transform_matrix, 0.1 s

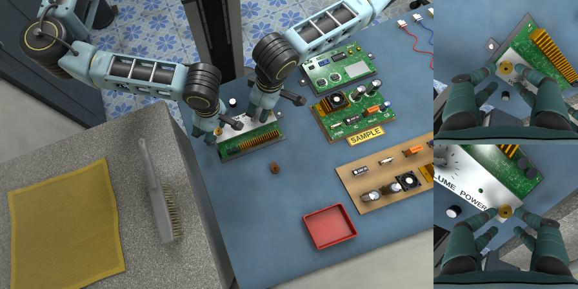R 453 -89 52, -6 -7 -100, 75 -66 0, 27, tips 19 -22 131, 19 22 131, -19 22 131, -19 -22 131. L 432 59 52, -5 -6 -100, 76 -65 0, 28, tips 18 22 132, 19 -22 132, -19 -22 131, -19 22 131. Base. Camera 731 -40 660, -35 -7 -93, 19 97 -14
right matrix: 0.654 0.755 -0.056 0.453 0.752 -0.656 -0.066 -0.089 -0.087 0.002 -0.996 0.052; gripper: 0.027; thumb: 0.019 -0.022 0.131; index: 0.019 0.022 0.131; middle: -0.019 0.022 0.131; ring: -0.019 -0.022 0.131
left matrix: 0.651 0.758 -0.052 0.432 0.755 -0.653 -0.063 0.059 -0.082 0.002 -0.997 0.052; gripper: 0.028; thumb: 0.018 0.022 0.132; index: 0.019 -0.022 0.132; middle: -0.019 -0.022 0.131; ring: -0.019 0.022 0.131
base: 0.000 0.000 0.000

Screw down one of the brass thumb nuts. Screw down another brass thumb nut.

right matrix: 0.634 0.772 -0.054 0.453 0.769 -0.636 -0.069 -0.089 -0.088 0.002 -0.996 0.052
left matrix: 0.630 0.775 -0.051 0.432 0.772 -0.633 -0.064 0.059 -0.082 0.001 -0.997 0.053; index: 0.019 -0.023 0.131; ring: -0.019 0.021 0.131
